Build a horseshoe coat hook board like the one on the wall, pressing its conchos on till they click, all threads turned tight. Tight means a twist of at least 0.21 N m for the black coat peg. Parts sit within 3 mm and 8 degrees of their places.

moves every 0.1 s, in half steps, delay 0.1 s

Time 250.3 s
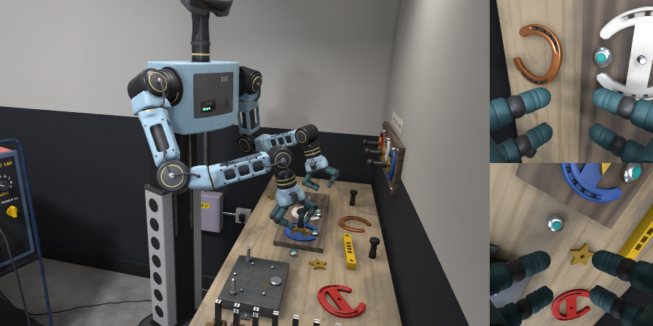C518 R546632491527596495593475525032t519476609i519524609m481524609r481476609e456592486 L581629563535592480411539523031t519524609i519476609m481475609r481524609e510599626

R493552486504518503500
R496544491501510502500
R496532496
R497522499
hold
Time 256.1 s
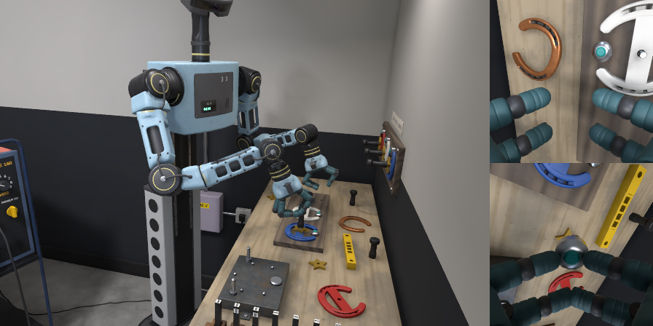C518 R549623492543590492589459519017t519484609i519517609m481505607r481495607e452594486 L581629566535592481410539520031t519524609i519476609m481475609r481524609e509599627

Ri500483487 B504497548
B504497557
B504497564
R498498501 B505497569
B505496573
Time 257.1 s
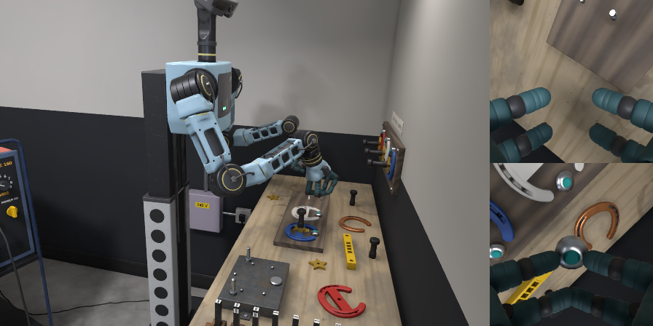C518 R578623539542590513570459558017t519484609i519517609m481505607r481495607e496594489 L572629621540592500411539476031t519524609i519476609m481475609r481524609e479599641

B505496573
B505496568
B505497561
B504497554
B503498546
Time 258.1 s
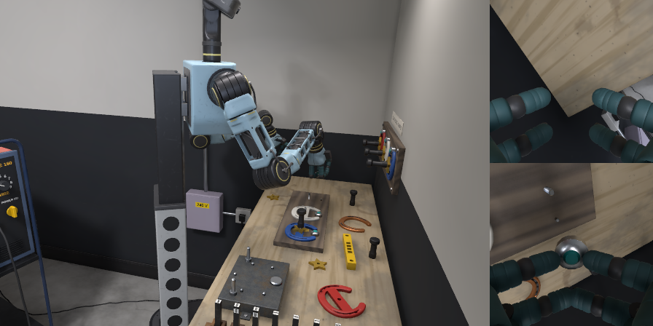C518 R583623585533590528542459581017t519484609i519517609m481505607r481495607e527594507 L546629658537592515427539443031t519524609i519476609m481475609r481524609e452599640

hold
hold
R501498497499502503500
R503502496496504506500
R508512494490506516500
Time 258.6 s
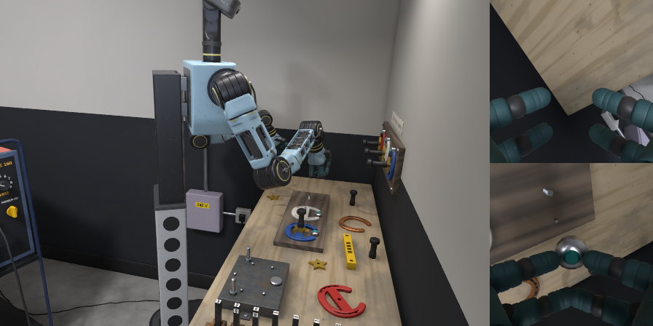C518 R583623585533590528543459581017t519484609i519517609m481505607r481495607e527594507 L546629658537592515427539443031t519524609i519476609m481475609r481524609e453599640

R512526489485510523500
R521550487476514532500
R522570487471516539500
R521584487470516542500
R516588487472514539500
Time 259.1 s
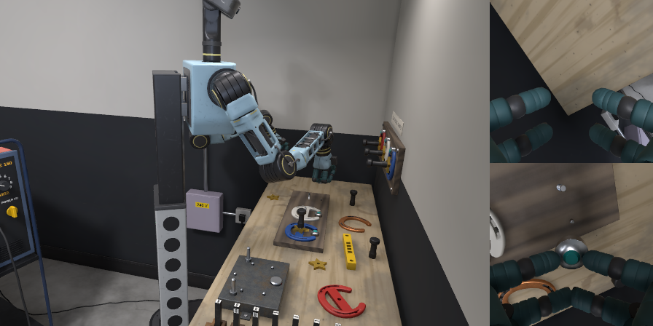C518 R587633583513599511557483581017t519484609i519517609m481505607r481495607e533590517 L546629658537592515427539443031t519524609i519476609m481475609r481524609e453599640

R511580490479510529500
R504566491485506519500
R501546493
R500530496
hold
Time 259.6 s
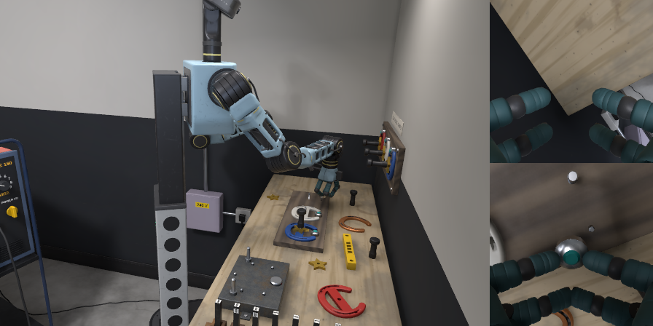C518 R588646581500600500561500579017t519484609i519517609m481505607r481495607e536586525 L546629658537592515427539443031t519524609i519476609m481475609r481524609e452599640

R499506498
hold
hold
Rt500510494i500483486
hold
R498498501
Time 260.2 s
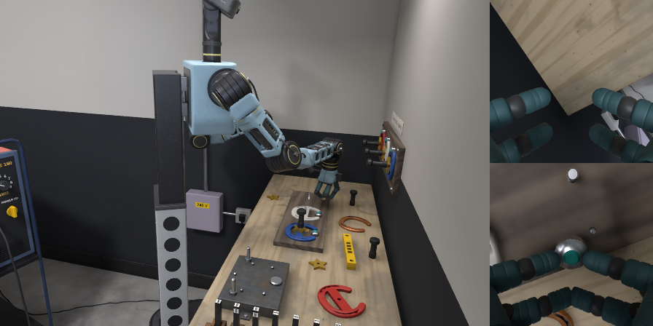C518 R588647581500600500561500579017t519484609i519517609m481505607r481495607e536586525 L546629658537592515427539443031t519524609i519476609m481475609r481524609e452599640

R499500512
R501502524502500499500
R500504531503500496500
R501508533
R500512522
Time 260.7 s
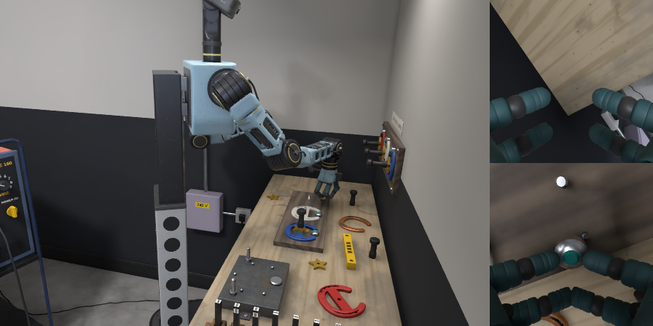C518 R588648585501600501561499579017t519484609i519517609m481505607r481495607e537585529 L546629658537592515427539443031t519524609i519476609m481475609r481524609e452599640

R499516512502500499500
R499516503
R500514500
R499508498
hold
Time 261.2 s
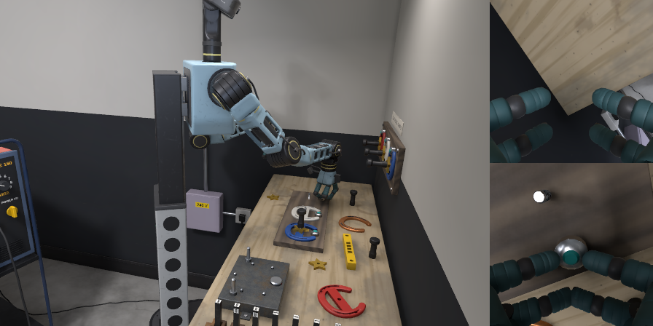C518 R589651587501600501561498579017t519484609i519517609m481505607r481495607e537584531 L546629658537592515427539443031t519524609i519476609m481475609r481524609e452599640

hold
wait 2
R497500499t500515488i500478478m500482482r500517482
R499504498t500519484i500475472m500479476r500521476
R499508498t500519483i500475471m500479475r500521475
R499512498i500474470
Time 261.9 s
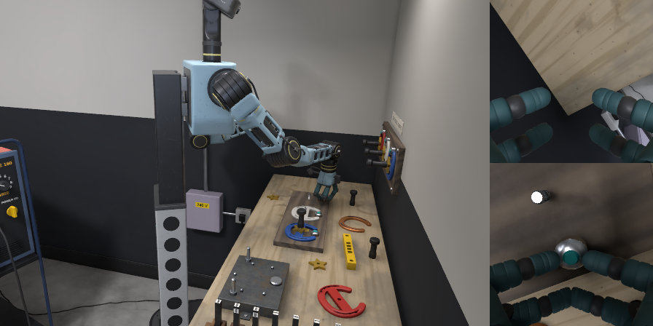C518 R589651588501600501561498579017t519484609i519517609m481504607r481495607e537584531 L546629658537592515427539443031t519524609i519476609m481475609r481524609e452599640

R496516497
R496520497t500519484
R498522496
R498524496t500519483i500474472
hold
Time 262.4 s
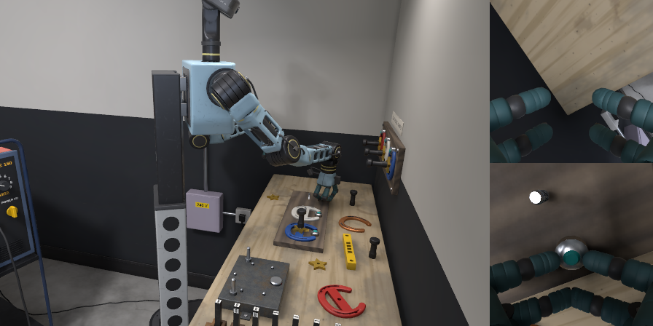C518 R589652588501600502561498579017t519484608i519517609m481504607r481495607e537583532 L545629658537592515427539443031t519524609i519476609m481475609r481524609e453599640

hold
R499518498
R498514496
R498506496
R498498496
R498494496
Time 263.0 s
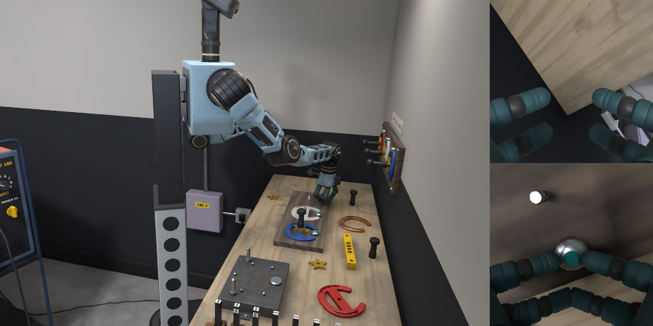C518 R589652588501600503561497579017t519484608i519517608m481504607r481495607e537583532 L546629658537592515427539443031t519524609i519476609m481475609r481524609e453599640

R498490496
hold
R499490498
hold
hold
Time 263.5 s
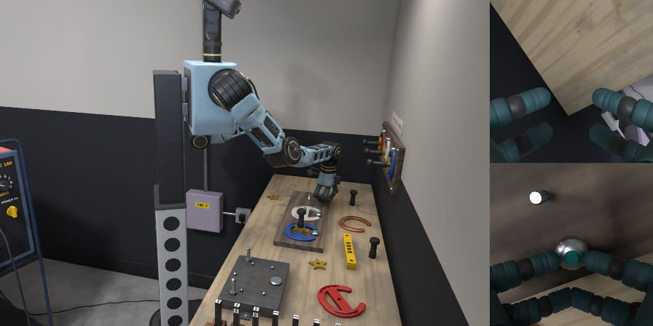C518 R589652587501600501561498579017t519484608i519517609m481504607r481495607e536584531 L546629658537592515427539443031t519524609i519476609m481475609r481524609e452600640

Rt500515488i500478480m500483482r500517482
Rt500506497i500491495m500493495r500507495
Rt500499500i500501500m500501500r500499500
Rt500497500i500504500m500503500r500497500
Rt500494499i500506499m500505499r500495499
R496498497t500493500i500507500m500515500r500486500
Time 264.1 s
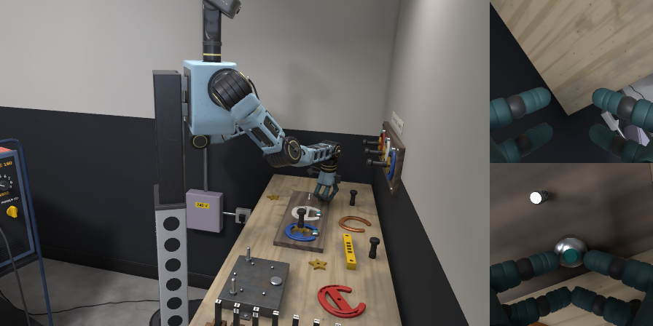C518 R589651588501600501561498579020t519482609i519519609m481507608r481492608e537584531 L546629658537592515427539443031t519524609i519476609m481475609r481524609e452599640

Rt500496500i500503500r500486501
Ri500501500m500511501
Rm500506501
hold
hold
hold
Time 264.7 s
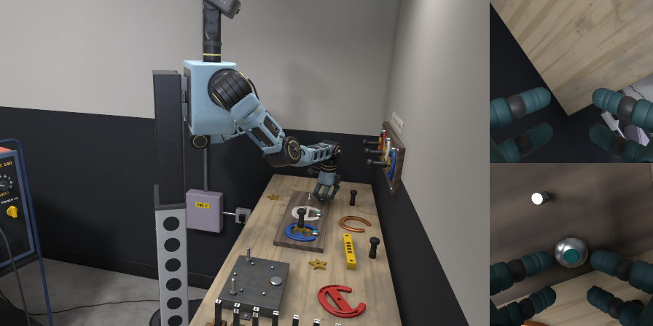C518 R589651588501600501561498579030t519477609i519523609m481522609r481478609e537584531 L546629658537592515427539443031t519524609i519476609m481475609r481524609e452599640

R498488496
R497474495m500499500
R495448487502502495500t500504498i500494497m500494497r500506497
R493426468503504487500t500501500i500499499m500499499r500501500
R487406435506508477500t500505497i500491495m500492495r500508496
R481398400507512465500t500500501i500501501m500502501r500498501
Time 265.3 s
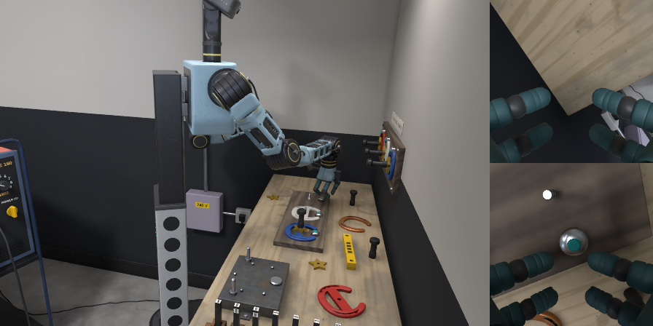C518 R589645586504600502562496578025t519479608i519520608m481519608r481481607e536586527 L546629658537592515427539443031t519524609i519476609m481475609r481524609e452599640

R474408368509514460500m500502502r500498502
R470426347508518458500t500498502
R469454336507518465500
R469474332505520475500
R472488333503520483500
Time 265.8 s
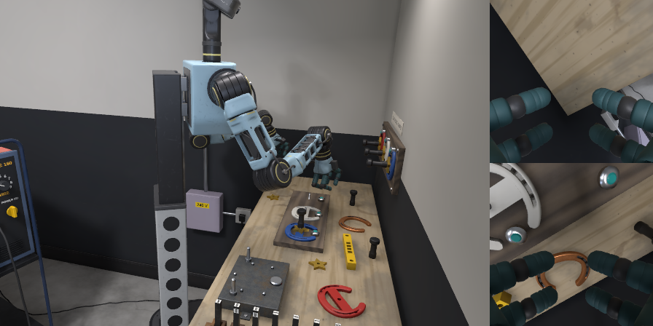C518 R585628559531595507566473570025t519479609i519521609m481520609r481480609e522594493 L546629658537592515427539443031t519524609i519476609m481475609r481524609e453599640

R472494333500520491500
R474498332499520494500
R474498332500520496500
R474498332500520496500
R474498332500520496500
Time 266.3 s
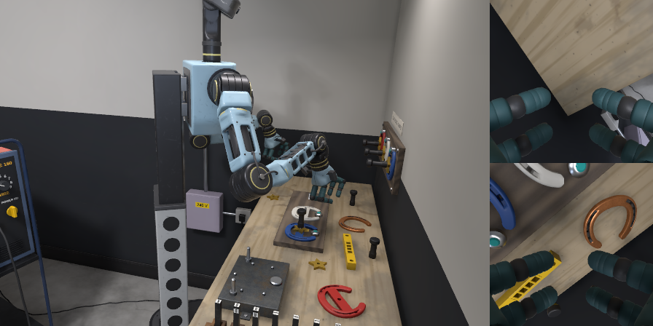C518 R580627529537593504573468561026t519479609i519521609m481521609r481480609e508588472 L546629658537592515427539443031t519524609i519476609m481475609r481524609e453599640

R474498332499520494500
R474498334499520494500e395430439
R474498334499520494500e392442463
R474498332499520494500
R474502329498520496500
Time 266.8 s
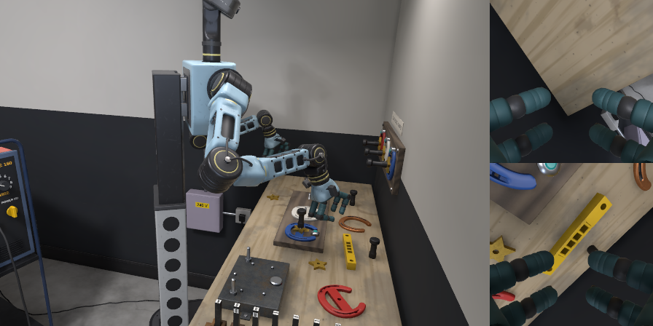C518 R576627496540591501579465550026t519479609i519521609m481521609r481480609e489574456 L546629657537592515427539443031t519524609i519476609m481475609r481524609e453600640

R474510327497522499500
R474528327494522510500
R474546329490524521500
R477566339488524530500
R480574353486522534500
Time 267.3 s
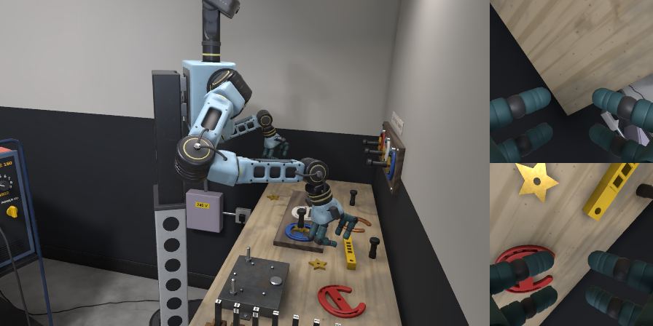C518 R571631463537593494586468540026t519479609i519521609m481521609r481480609e476568454 L546629657537592515427539443031t519524609i519476609m481475609r481524609e453599640

R484566385487518531500
R487548417489514523500
R491528451
R495512476495506507500
R496504491497502504500
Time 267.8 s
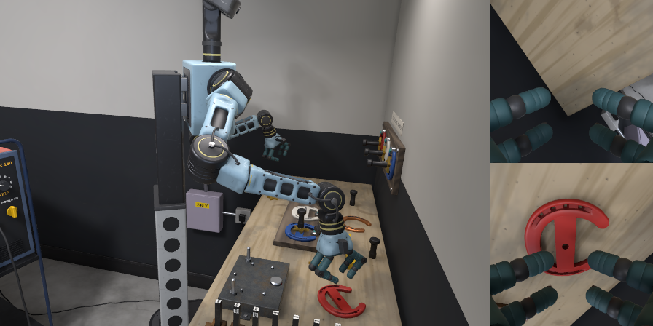C518 R568643441519597485594487531026t519479609i519521609m481521609r481480609e484567451 L546629657537592515427539443031t519524609i519476609m481475609r481524609e453599640

hold
hold
hold
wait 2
R498498505
hold
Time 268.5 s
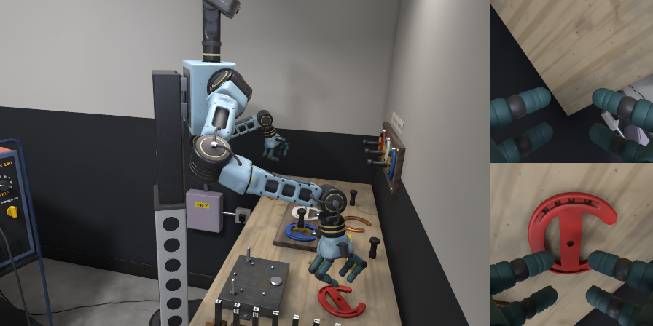C518 R568643440517597484595489531026t519479609i519521609m481521609r481480609e485567451 L546629657537592515427539443031t519524609i519476609m481475609r481524609e453599640

hold
hold
hold
R500514500507500505500
R502532499514502515500
R505558497523502524500
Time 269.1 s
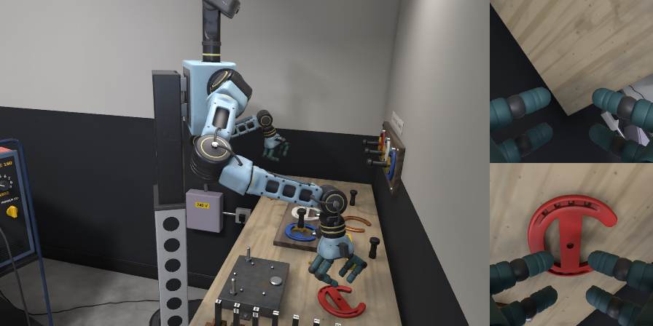C518 R568644441516598485595490530026t519479609i519521609m481521609r481480609e486567451 L546629657537592515427539443031t519524609i519476609m481475609r481524609e453599640

R509572496528502529500
R509564496522502522500
R505542497
R500520500505500506500
hold
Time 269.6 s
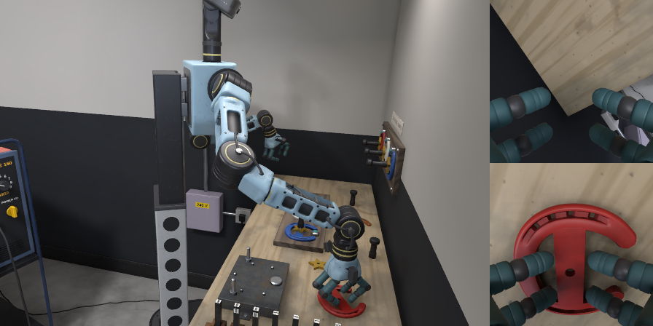C518 R569656440501600499596500528026t519479609i519521609m481521609r481480609e499570453 L546629657537592515427539443031t519524609i519476609m481475609r481524609e453599640

R496502502
Rt500505500i500495500m500495500r500505500
hold
Rt500505500m500495500r500505500
Rt500499500m500500499r500499500
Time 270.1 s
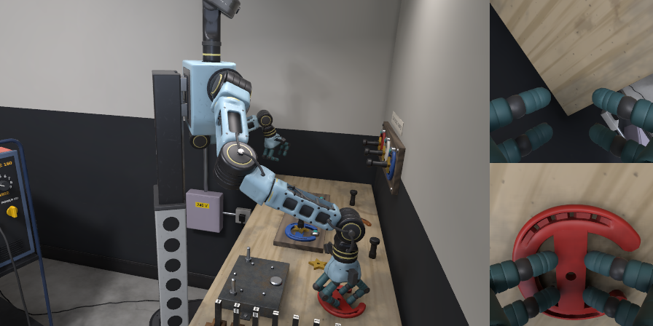C518 R569657440500600500596500529018t519483609i519517609m481517609r481483610e500571453 L546629657537592515427539443031t519524609i519476609m481475609r481524609e453599640

Rt500502498i500496498m500496497r500505497
Rt500502498i500497498
Rt500503498i500497498
Ri500497498m500497499r500504498
Rt500503499i500496498m500496498r500505497
Rm500495498r500506497
Rt500504498i500495497
Ri500494497m500494497r500507496
Ri500494496m500493496
R498498501t500505498i500493496r500508496
R498488501t500505497i500492495m500492495r500509495
R497474504501500497500
R497448517503502492500t500506496i500491494m500490494r500510493
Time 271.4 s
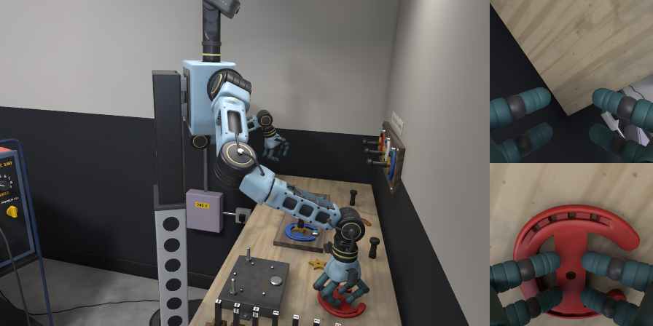C518 R569657440500600500596500529015t519484608i519516608m481516608r481484609e500571453 L546629657537592515427539443031t519524609i519476609m481475609r481524609e453600640

R496422540503504483500
R492394578503508467500t500507496i500490493m500489493r500511492
R490374613504512455500
R487364639506514450500
R487364657508516453500
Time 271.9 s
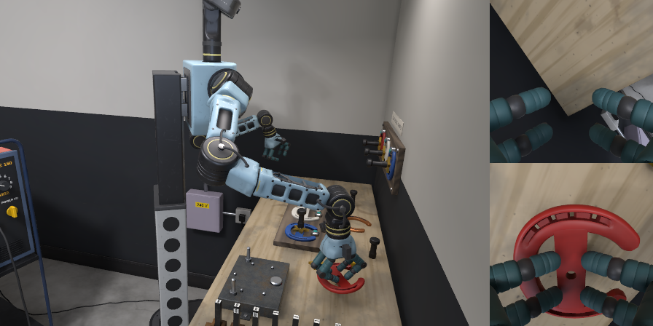C518 R569642450515599501596486525015t519484608i519515608m481515608r481484609e487568451 L546629657537592515427539443031t519524609i519476609m481475609r481524609e453599640

R490384666507518465500
R492408672509518478500
R493440674508518489500
R494464675509516496500
R494482675508516498500
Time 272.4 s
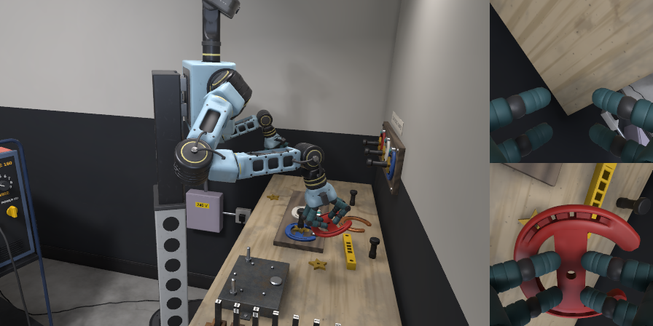C518 R567621485536593502592464512015t519484608i519515608m481515608r481484609e477573457 L546629657537592515427539443031t519524609i519476609m481475609r481524609e453599640

R494490675509516500500
R492494676509516500500
R492494676509516500500
R492494676509514500500
R492492676509514500500
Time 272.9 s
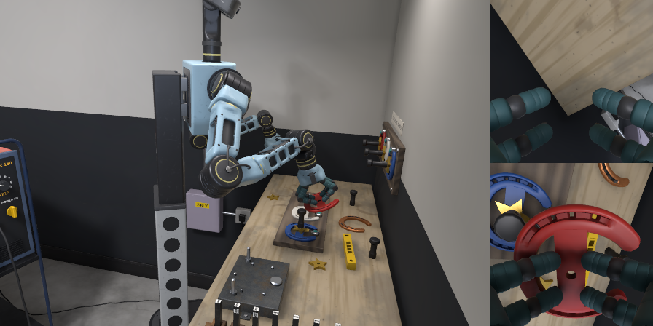C518 R567620516537593502593463500015t519484609i519515608m481515608r481484609e492583463 L546629657537592516427539443031t519524609i519476609m481475609r481524609e453599640

R493492678509514500500
R494492680509514500500
R494492680506514504500
R493496678507514510500
R495510677505514522500
